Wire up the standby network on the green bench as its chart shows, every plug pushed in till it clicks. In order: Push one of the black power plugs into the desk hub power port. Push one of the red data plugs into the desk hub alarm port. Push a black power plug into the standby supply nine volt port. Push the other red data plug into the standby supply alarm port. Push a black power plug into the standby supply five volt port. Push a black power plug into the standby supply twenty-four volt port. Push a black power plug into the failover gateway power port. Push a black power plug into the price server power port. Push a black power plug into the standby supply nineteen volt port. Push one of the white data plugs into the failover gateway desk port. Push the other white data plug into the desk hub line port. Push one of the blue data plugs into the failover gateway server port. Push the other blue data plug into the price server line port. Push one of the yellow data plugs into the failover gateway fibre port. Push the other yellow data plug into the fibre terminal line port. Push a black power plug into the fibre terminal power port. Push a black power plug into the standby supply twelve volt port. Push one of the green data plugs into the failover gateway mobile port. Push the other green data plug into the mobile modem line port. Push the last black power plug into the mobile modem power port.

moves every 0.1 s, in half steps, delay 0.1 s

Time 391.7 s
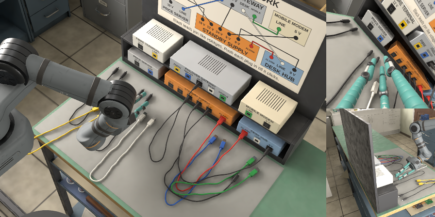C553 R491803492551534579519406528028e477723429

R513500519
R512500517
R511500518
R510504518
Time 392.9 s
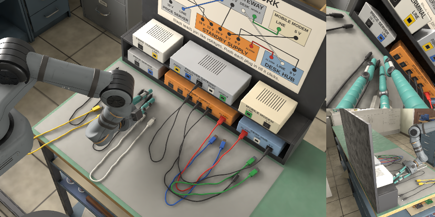C553 R496808499552533579518406528028e476727440

R499518502
R499518502497500503500
hold
R499514502
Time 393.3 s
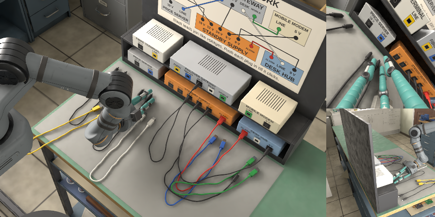C553 R496808499552532579517405527024e475728440

R502506501
R503482499
R503458499
R499446502
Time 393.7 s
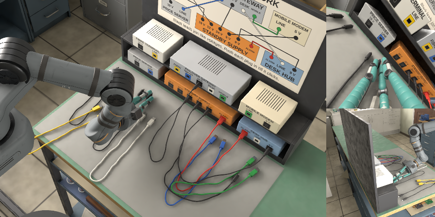C553 R496806499552534578519406528015e476726440

R497452501
R500472500
hold
hold
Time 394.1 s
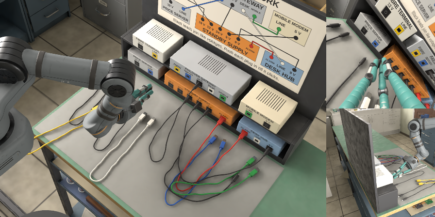C553 R496798499552535578519406529014e477716441

hold
hold
hold
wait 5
R494494493
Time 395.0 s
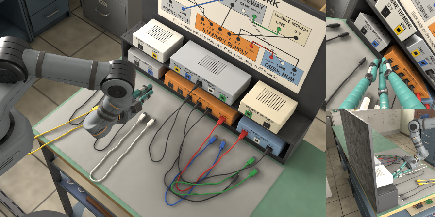C553 R496798499552534578519406529014e477716440

R488488488
R492490490
hold
hold
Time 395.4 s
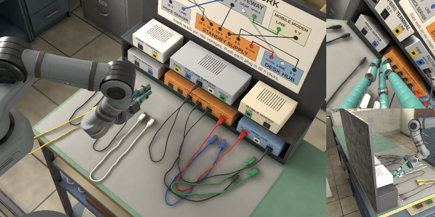C553 R494796497552534578519406529014e477715438

hold
hold
R498500499 B500501500
B500508500
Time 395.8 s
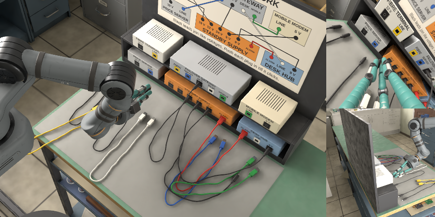C553 R494796497552534578519406529014e477715438

B500522500
B500537500
B500546500
B500545500
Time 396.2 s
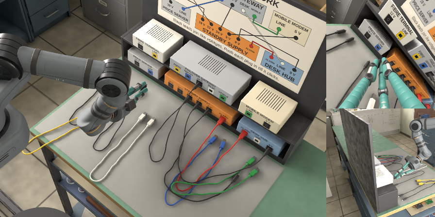C553 R486796504552534579519406529014e466715446

B500535500
B500518500
hold
hold
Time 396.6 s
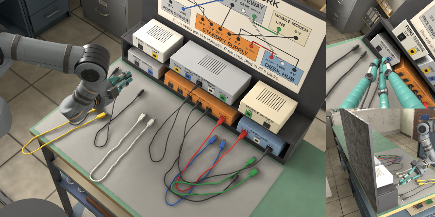C553 R475796513552534578518406529014e458715453

hold
hold
hold
hold
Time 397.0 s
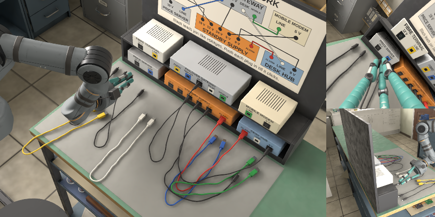C553 R476796512552534578519406529014e459715452

hold
hold
hold
hold
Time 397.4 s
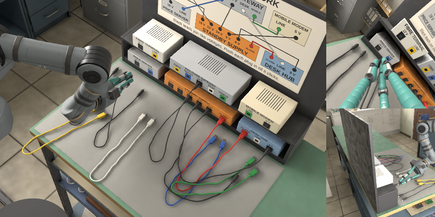C553 R476796512552534578519406529014e459715452

hold
hold
R490502517500506500500
R483506536500510500500
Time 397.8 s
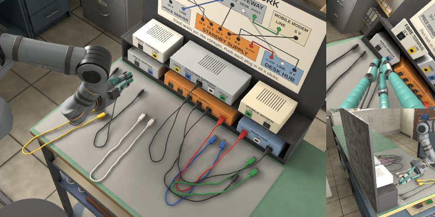C553 R477796512553534578519406529014e459715452

R485510552500514500500
R493514558500514500500
R504512548
R514510533500504500500
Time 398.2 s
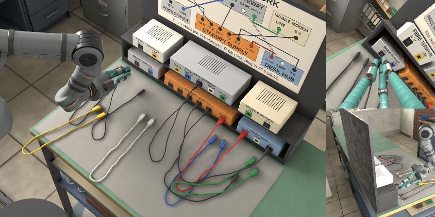C553 R474799524559534573521406526014e451718474

R512506517
hold
hold
hold
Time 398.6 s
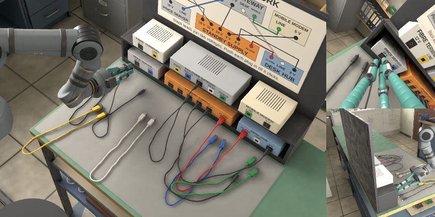C553 R476800526559534573522406526014e450718477

hold
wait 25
R507498510503504497500
R512496517507506494500
R510498516505504494500
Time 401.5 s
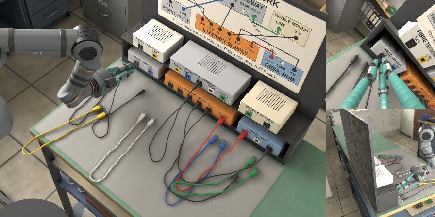C553 R476800527560533573521406525014e450719478

R509500513
R508500510
R507500508
R507500508
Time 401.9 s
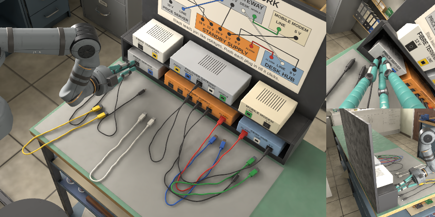C553 R479800530562530572519404523014e448720481

R510500511
R513500515
R514500517
R517500521
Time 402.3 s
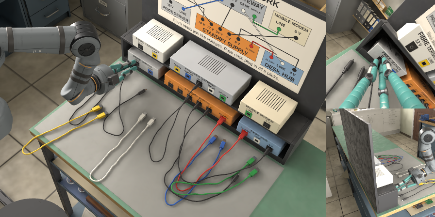C553 R479799531562530572520405523014e448720483

R519500522
R514500517
R514500517503500499500
hold
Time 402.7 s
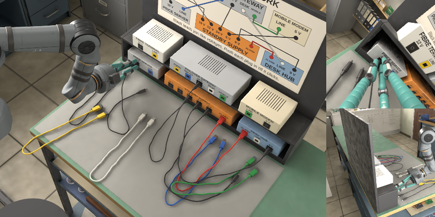C553 R480799532562531572520405523014e448719484

hold
hold
R508500510
R505500504
R500500500
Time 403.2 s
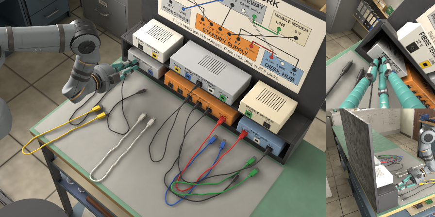C553 R480800532562531572521405523014e448719484

R497500497
hold
hold
hold
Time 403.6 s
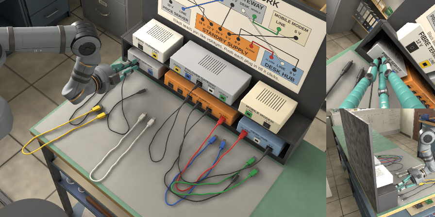C553 R480800532562530572520404522014e448720483

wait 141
R497498497500500500511
hold
hold
hold
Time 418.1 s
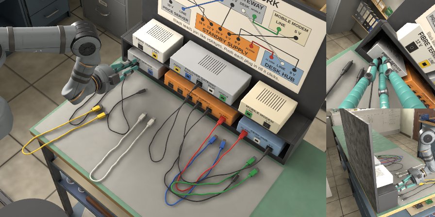C553 R480799532562530572520404522020e448720483

hold
R492496490
R479488475
R473482453500498500500
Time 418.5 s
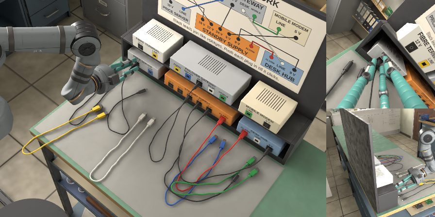C553 R479799530563530572520405522025e448719480

R475482434498496499500
R490488421497494501500
R506496415499490502500
R517500411499488502500
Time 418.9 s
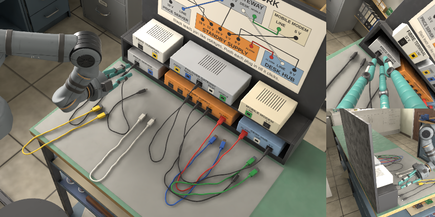C553 R474796518561532573520405525025e452717466

R519502410499488502500
R519510416497488501500
R515520423497488503500
R510528445
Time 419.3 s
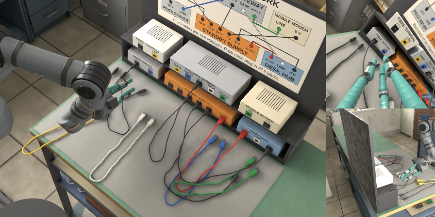C553 R478797498554533577518406528025e460717430

R505534474499496502500
R500528496
R500514500
R500504500
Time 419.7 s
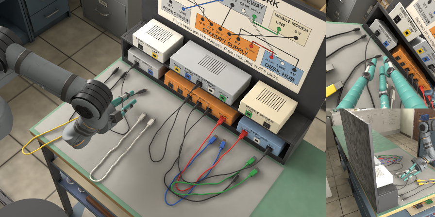C553 R479802492551534579518406528025e460722426

hold
hold
R503500503500504500503
R504500506500506500500
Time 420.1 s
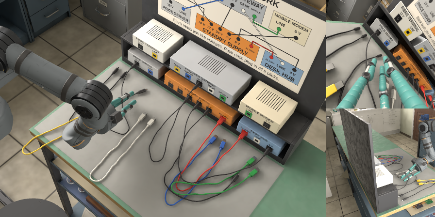C553 R479803492552534579519406528025e460722427

R505500509500508500500
R505500509500508500500
R505500509500508500500
R503500508500508500500
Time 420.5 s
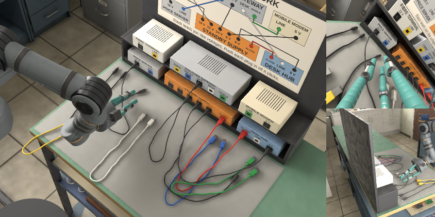C553 R480803494556534576520406527028e459722431

R505500509500508500500
R505500509500508500500
R505500509500508500500
R504500506500508500500
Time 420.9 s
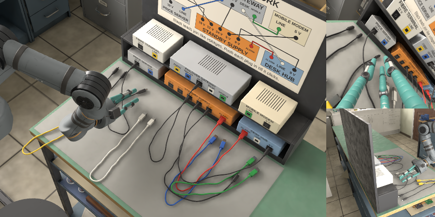C553 R481803496560534572522406526028e458722437

R503500508500508500500
R505500509500508500500
R505500509500508500500
R506500507500508500500
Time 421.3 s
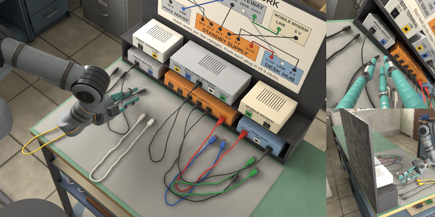C553 R482803497564534569523406525028e457723441

R505500509500508500500
R505500509500510500500
R503500508500508500500
R503498508501508498500
